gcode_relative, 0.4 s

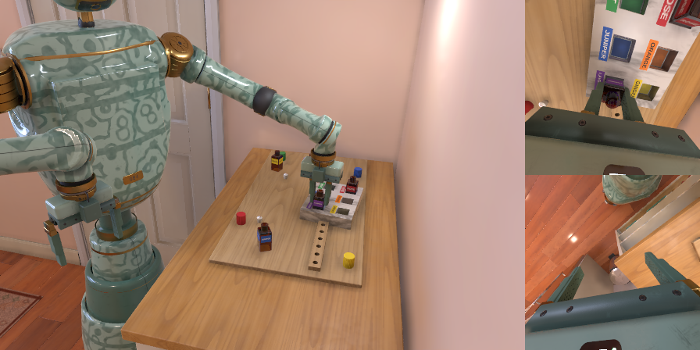R 345 -224 1028, 0 0 -100, 0 100 0, 110. L 497 379 931, 0 0 -100, 94 33 0, 31. Base. Camera 1047 -494 1526, -59 67 -45, 75 66 0

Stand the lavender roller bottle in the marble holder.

T2 G91 G1 X0.4 Y0.0 Z-2.6 A0.0 B0.0 C0.0 S26.1
